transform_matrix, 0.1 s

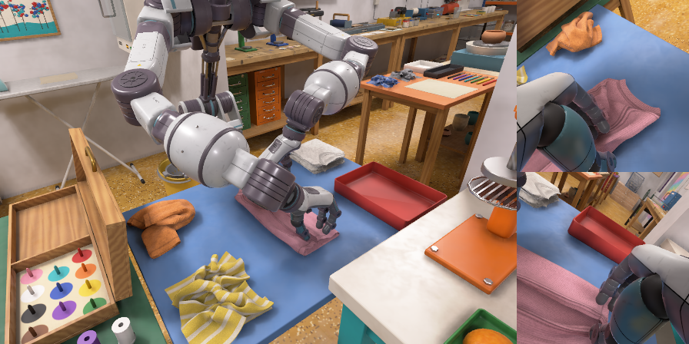R 854 -183 41, -1 14 -99, 4 99 14, 30, tips 21 33 153, 30 83 155, 6 83 154. L 638 -137 46, -1 21 -98, 14 97 20, 30, tips 21 -33 153, 30 -83 155, 6 -83 154. Base. Camera 1302 -621 585, -73 46 -51, 55 83 -5
right matrix: -0.999 0.040 -0.005 0.854 0.039 0.989 0.140 -0.183 0.011 0.140 -0.990 0.041; gripper: 0.030; thumb: 0.021 0.033 0.153; index: 0.030 0.083 0.155; middle: 0.006 0.083 0.154
left matrix: -0.990 0.139 -0.014 0.638 0.133 0.969 0.208 -0.137 0.043 0.204 -0.978 0.046; gripper: 0.030; thumb: 0.021 -0.033 0.153; index: 0.030 -0.083 0.155; middle: 0.006 -0.083 0.154
base: 0.000 0.000 0.000

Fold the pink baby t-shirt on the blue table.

right matrix: -0.999 0.040 -0.005 0.854 0.039 0.989 0.140 -0.184 0.010 0.140 -0.990 0.044; thumb: 0.021 0.032 0.153; index: 0.030 0.084 0.155; middle: 0.006 0.084 0.154
left matrix: -0.990 0.138 -0.010 0.638 0.133 0.970 0.204 -0.135 0.038 0.201 -0.979 0.050; gripper: 0.031; thumb: 0.021 -0.032 0.153; index: 0.030 -0.084 0.155; middle: 0.006 -0.084 0.154
